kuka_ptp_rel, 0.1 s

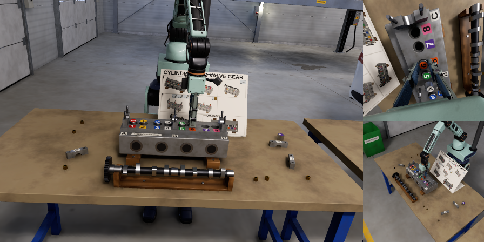R joints -1 42 7 96 -7 42 100, 552 49 949, 0 0 -100, 100 0 0, 29. Torso joints 446. Base. Camera 1583 -66 1387, -92 7 -39, 4 100 7

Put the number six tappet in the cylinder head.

PTP_REL {A1 -0.01, A2 -0.09, A3 0.00, A4 -0.01, A5 0.01, A6 0.12, A7 -0.01}
GRIP(40.7)
